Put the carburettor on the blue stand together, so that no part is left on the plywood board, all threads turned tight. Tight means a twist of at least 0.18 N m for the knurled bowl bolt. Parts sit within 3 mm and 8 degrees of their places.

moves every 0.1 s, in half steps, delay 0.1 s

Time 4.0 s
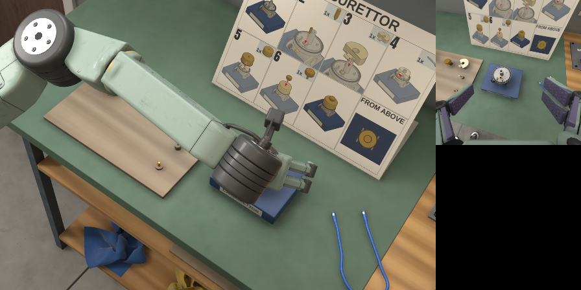C553 R536707398524576560593500463120e451666417

B478463499
B479464499
B481468500
B484472500
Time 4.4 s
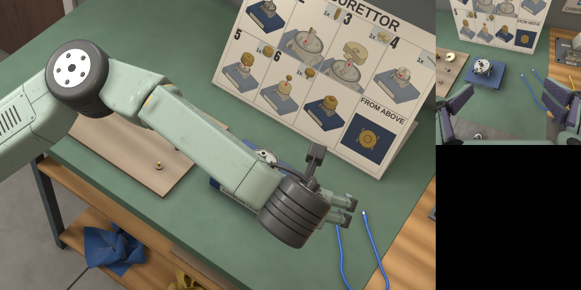C553 R550707383524576560593500463120e465666403

B487478500
B490483500
B494489500
hold
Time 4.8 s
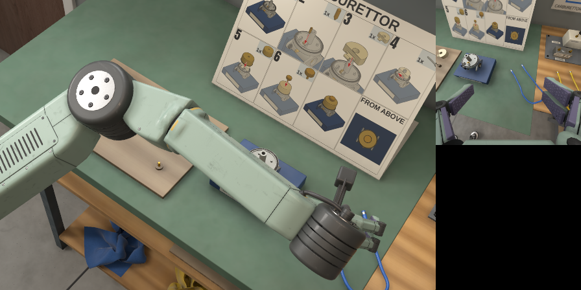C553 R558707374524576560593500463120e473666394

hold
hold
hold
hold
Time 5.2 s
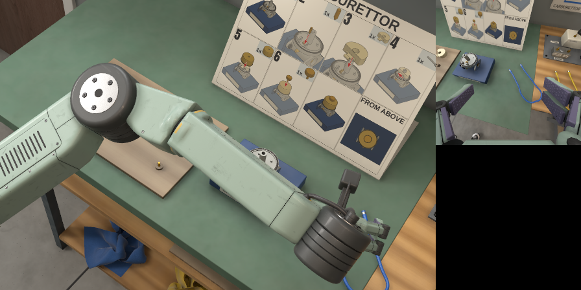C553 R559707374524576560593500463120e474666393

hold
hold
R490500507500500500460
R478502514497500501460
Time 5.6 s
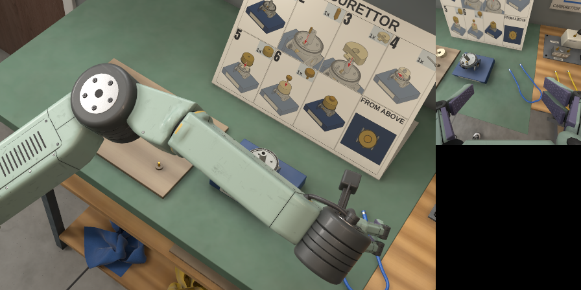C553 R559707373524576560593500463120e474666393

R465504524495502502460
R453506531492504503460
R441512539489504506460
R430516547483506508460
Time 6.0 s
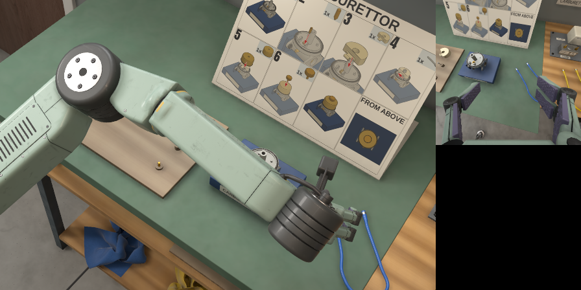C553 R550708379524579556592500461098e468665401

R420520556480508511460
R411522561476508513460
R408526564472508514460
R406530567471510515460e402546581
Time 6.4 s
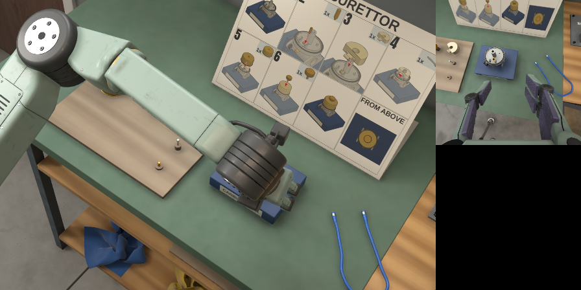C553 R532712391521589541589500455061e451666419

R402534570470512517467e401556574
R406536567469512519500e404560562
R407540565471510520500
R409544564474510519500e404538533
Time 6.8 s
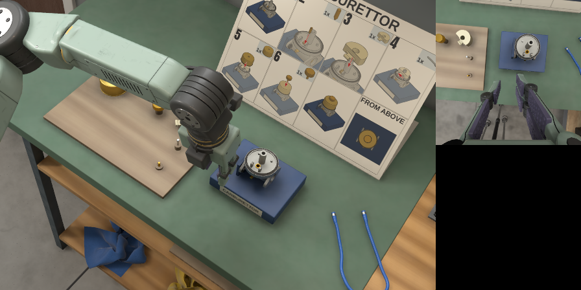C553 R511720406513597519585499448025e428678435

R416544559477510516500e408520520
R429542551483506512500
R440542541489504510500
R452542533491504509500
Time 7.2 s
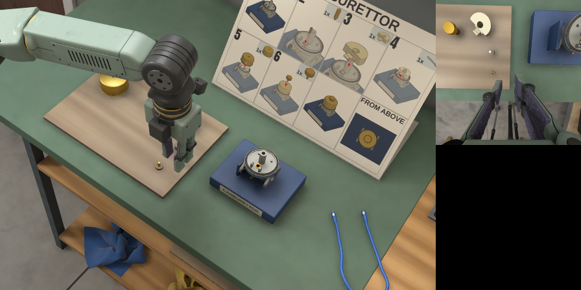C553 R494729418503600504582499443024e408685441

R465536524
R477530516497500501500
R490522508
R497516503
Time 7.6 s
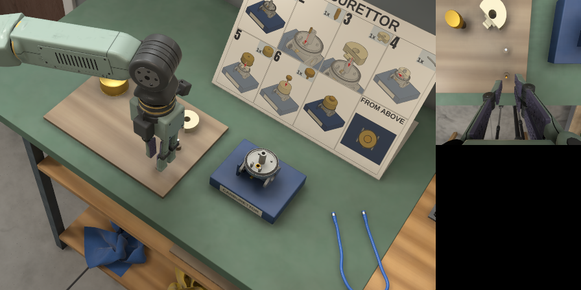C553 R487737423501600500581499441024e400691442

R500510500
R500506500
R500504500
hold
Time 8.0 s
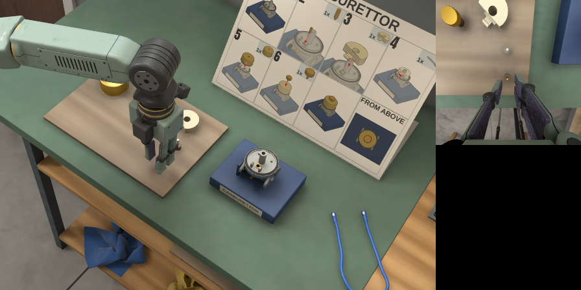C553 R487739423500600500581500441024e399692443

hold
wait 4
R499506502500500500491
R499514502
R499516502
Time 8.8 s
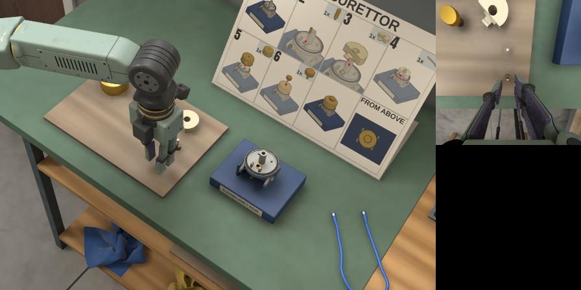C553 R487740423500600500581500442023e399692443

R498516499
R498512499
R500508500
hold
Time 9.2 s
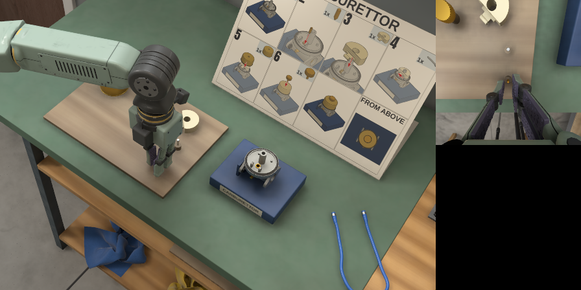C553 R486743423500600500581500442015e399694443

R500502500500500500485
R500500500
hold
hold
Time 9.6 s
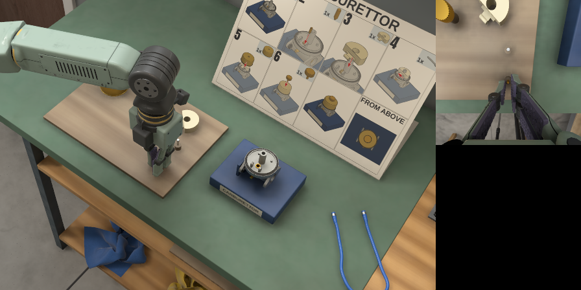C553 R486744423500600500581500442006e399694443

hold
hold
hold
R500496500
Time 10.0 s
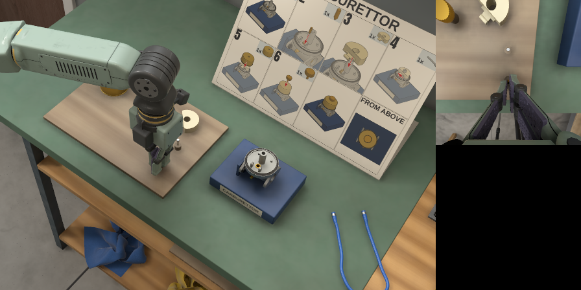C553 R486743423500600500581500442004e399694443

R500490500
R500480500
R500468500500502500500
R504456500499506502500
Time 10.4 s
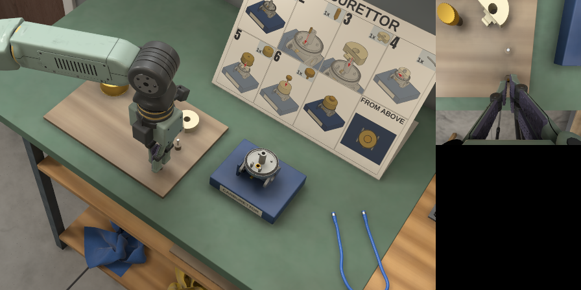C553 R486740424500600500581499441005e399693443

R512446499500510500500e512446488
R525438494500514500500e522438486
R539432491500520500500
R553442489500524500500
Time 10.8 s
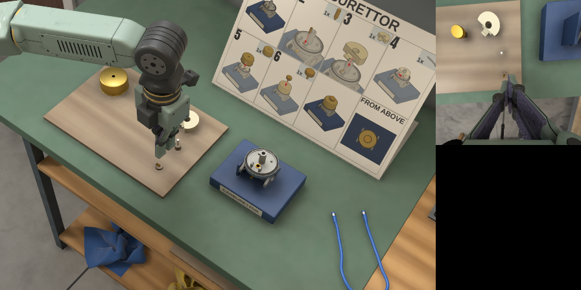C553 R490727423500600500575500434000e402683441

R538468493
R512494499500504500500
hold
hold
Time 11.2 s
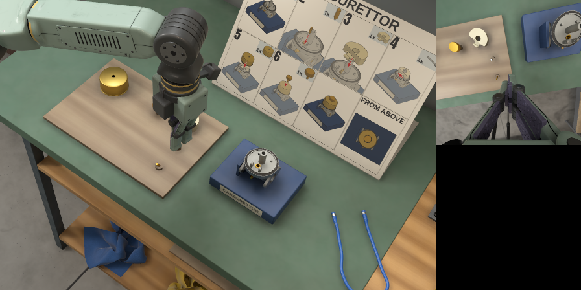C553 R497721422500600500569500428000e410679439

hold
R496504500500496500524
R490508502500490500500
R488510501500480500500
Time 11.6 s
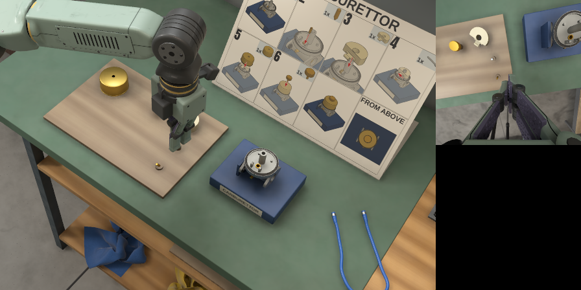C553 R496722422500600500571500429002e409680439

R488512501500470500500
R490512502500460500500
R488514501500452500500
R488514501500444500500
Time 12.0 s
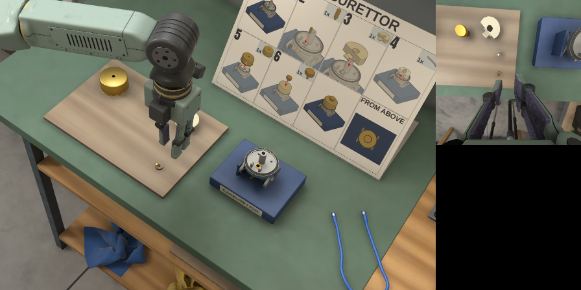C553 R493725422500600500586500449024e406679439

R488518501500436500500
R490518502500432500500
R490520502500428500500e488494497
R490518502500436500500e492520507
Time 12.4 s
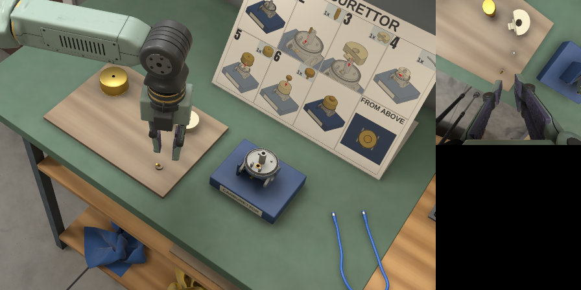C553 R491729423500600500600500497024e402675438

R492520503500442500500e494522508
R494518504500452500500
R492518503500462500500
R493522501500478500500
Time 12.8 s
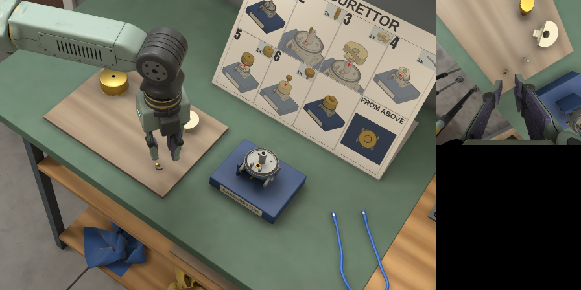C553 R489733423500600500593500537024e401678439

R493526501500490500500
R496522500
R498516499
R500510500
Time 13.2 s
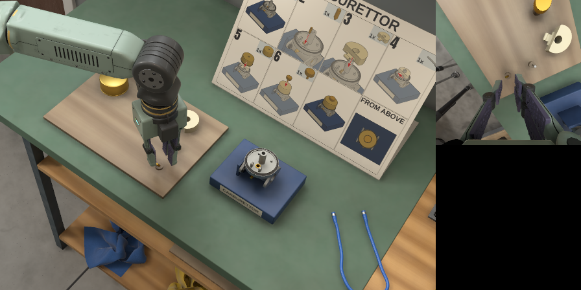C553 R488738423500600500590500544024e399678439

R500508500
R500504500
hold
hold
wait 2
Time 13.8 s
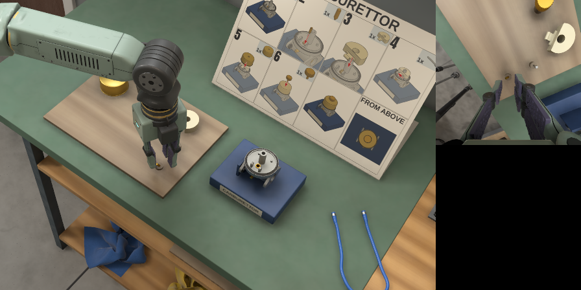C553 R488739423500600500590500544024e399679439

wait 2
R499508502500500500497
R497514501
R497518501
R500518500
